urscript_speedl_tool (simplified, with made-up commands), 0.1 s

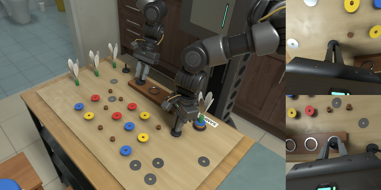R -9 580 830, -26 91 -33, -79 0 62, 28. L 124 601 541, -11 99 -5, -38 0 92, 7. Base. Camera 648, 0 64 77, 100 0 0

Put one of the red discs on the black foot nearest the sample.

right: speedl(in_tool([0.128, -0.061, 0.017, 0.09, 0.00, -0.20]), a=5)
right: rq_move(190)
left: speedl(in_tool([-0.023, 0.115, -0.104, 0.00, 0.00, 0.00]), a=5)
left: rq_move(240)
set_base([0.000, 0.000, 0.00])
